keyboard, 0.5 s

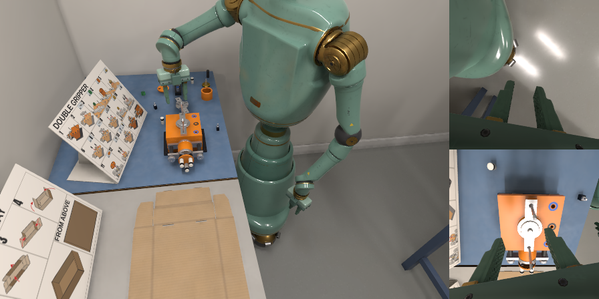R -164 639 899, 4 100 -9, 92 0 39, 58. L 376 1155 740, 0 100 0, 60 0 -80, 30. Base. Camera 1638, 2 71 70, 100 -3 0

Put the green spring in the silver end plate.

R> a82 f30 w112 i1 j1 x16
